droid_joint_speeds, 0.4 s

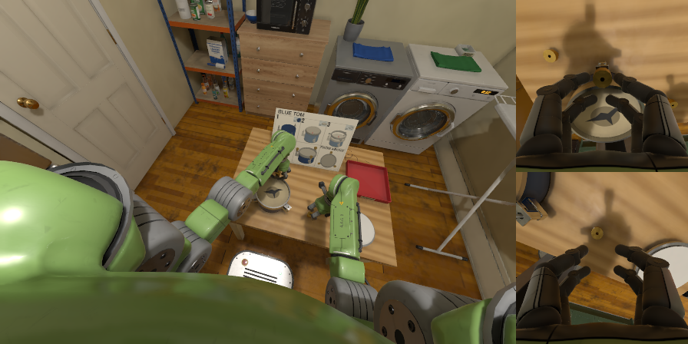R joints -2 -45 83 54 144 111 -152, 399 -187 871, 0 0 -100, 47 -88 0, 37, tips 19 -27 146, 18 27 147, -18 26 147, -18 -27 147. L joints -19 4 62 20 32 -103 135, 541 37 871, 1 0 -100, -12 -99 0, 33, tips 19 24 147, 18 -25 147, -18 -14 144, -18 14 144. Torso joints 794. Base. Camera 98 17 1625, 49 13 -86, 26 -97 0

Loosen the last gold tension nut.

[0.00, 0.00, 0.00, 0.00, 0.00, 0.00, 0.00, 0.70, 0.000, 0.000, 0.000, 0.000, 0.000, 0.000, 0.000, 0.000, 0.000, 0.000, 0.000, 0.000, 0.07, 0.07, -0.21, 0.21, 0.06, -0.10, -2.15, 0.73, 0.000, 0.000, 0.000, 0.000, 0.004, 0.000, 0.000, -0.010, 0.003, 0.000, 0.007, 0.003, 0.000, 0.000, 0.000, 0.000]
